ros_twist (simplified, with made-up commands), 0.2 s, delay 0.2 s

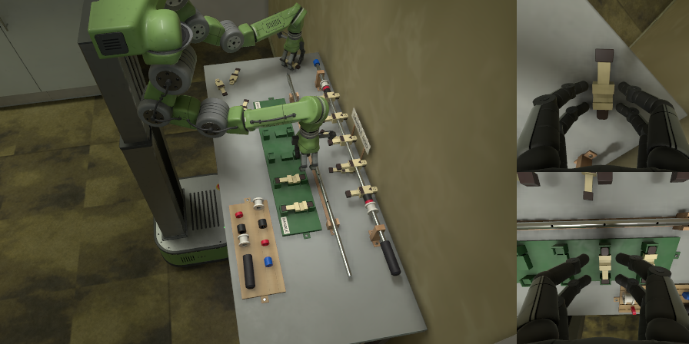R 459 -291 135, -1 -1 -100, 0 -100 1, 38, tips 18 -27 146, 18 27 146, -18 27 146, -18 -27 147. L 566 353 15, 0 0 -100, 75 66 0, 42, tips 18 29 147, 18 -29 147, -18 -29 147, -18 29 147. Base. Camera 179 -1058 1231, 9 56 -82, 99 -17 -1

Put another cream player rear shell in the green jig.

right_twist: {linear: {x: 0.000, y: 0.000, z: 0.000}, angular: {x: 0.00, y: 0.00, z: 0.00}}
right_gripper: {position: 0.038}
right_thumb: {thumb_x: 0.000, thumb_y: 0.000, thumb_z: 0.000}
right_index: {index_x: 0.000, index_y: 0.000, index_z: 0.000}
right_middle: {middle_x: 0.000, middle_y: 0.000, middle_z: 0.000}
right_ring: {ring_x: 0.000, ring_y: 0.000, ring_z: 0.000}
left_twist: {linear: {x: 0.000, y: 0.000, z: 0.000}, angular: {x: 0.00, y: 0.00, z: 0.00}}
left_gripper: {position: 0.030}
left_thumb: {thumb_x: 0.000, thumb_y: -0.011, thumb_z: 0.000}
left_index: {index_x: 0.000, index_y: 0.008, index_z: 0.000}
left_middle: {middle_x: 0.000, middle_y: 0.008, middle_z: 0.000}
left_ring: {ring_x: 0.000, ring_y: -0.009, ring_z: 0.000}
cmd_vel: {linear: {x: 0.000, y: 0.000}, angular: {z: 0.00}}
